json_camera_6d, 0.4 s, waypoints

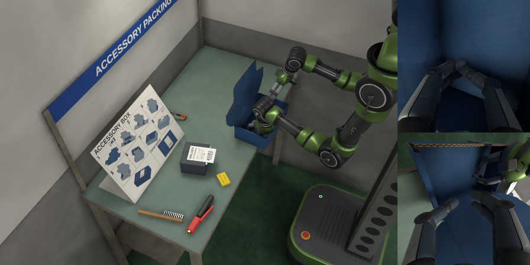R 335 -160 1846, -47 79 39, -33 25 -91, 21, tips 0 -18 145, 12 20 147, -12 21 147. L 256 -3 1856, -28 22 94, 71 70 5, 0, tips 0 -1 143, 12 -5 148, -12 -8 145. Base. Camera 2259, -5 -65 -76
{"right": {"position": [0.335, -0.160, 1.846], "rotation": [0.817, 0.558, -0.146, -0.334, 0.251, -0.908], "gripper": 0.021, "thumb": [0.000, -0.018, 0.145], "index": [0.012, 0.020, 0.147], "middle": [-0.012, 0.021, 0.147]}, "left": {"position": [0.256, -0.003, 1.856], "rotation": [0.649, -0.675, 0.351, 0.708, 0.704, 0.046], "gripper": 0.000, "thumb": [0.000, -0.001, 0.143], "index": [0.012, -0.005, 0.148], "middle": [-0.012, -0.008, 0.145]}, "base": [0.000, 0.000, 0.000]}

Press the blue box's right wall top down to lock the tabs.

{"right": {"position": [0.328, -0.131, 1.861], "rotation": [0.814, 0.563, -0.146, -0.302, 0.195, -0.933], "gripper": 0.024, "thumb": [0.000, -0.020, 0.145], "index": [0.012, 0.020, 0.147], "middle": [-0.012, 0.021, 0.148]}, "left": {"position": [0.258, 0.004, 1.863], "rotation": [0.649, -0.677, 0.346, 0.712, 0.701, 0.035], "gripper": 0.000, "thumb": [0.000, 0.000, 0.143], "index": [0.012, 0.002, 0.145], "middle": [-0.012, -0.002, 0.145]}, "base": [0.000, 0.000, -0.001]}
